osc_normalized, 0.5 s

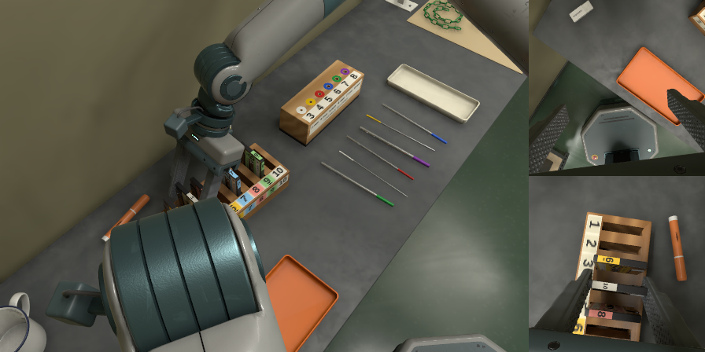R 685 -390 99, 31 27 -91, 65 -76 0, 63. L 617 -69 282, 0 0 -100, 0 -100 0, 128. Camera 584 18 754, -5 -57 -82, -100 7 1

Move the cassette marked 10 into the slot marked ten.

[-0.131, -0.115, 0.524, 0.000, 0.000, 0.000, 0.19, 0.000, 0.000, 0.000, 0.000, 0.000, 0.000, -1.00]
